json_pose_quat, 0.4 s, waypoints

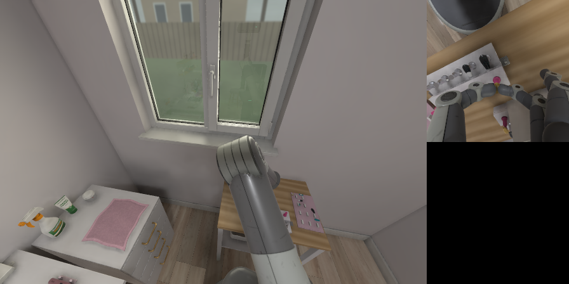R 509 98 65, 1 2 -100, 32 95 2, 2, tips 0 -16 158, 30 95 176, 0 10 160, -30 95 176. Base. Camera 20 187 891, 74 28 -62, 35 -94 0
{"arm": {"position": [0.509, 0.098, 0.065], "rotation": [0.002, 0.161, 0.987, 0.009], "gripper": 0.002, "thumb": [0.000, -0.016, 0.158], "index": [0.030, 0.095, 0.176], "middle": [0.000, 0.010, 0.160], "ring": [-0.030, 0.095, 0.176]}, "base": [0.000, 0.000, 0.000]}

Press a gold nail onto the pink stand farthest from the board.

{"arm": {"position": [0.509, 0.098, 0.046], "rotation": [0.002, 0.157, 0.988, 0.009], "gripper": 0.000, "thumb": [0.000, -0.009, 0.154], "index": [0.030, 0.100, 0.174], "middle": [0.000, -0.002, 0.153], "ring": [-0.030, 0.100, 0.174]}}
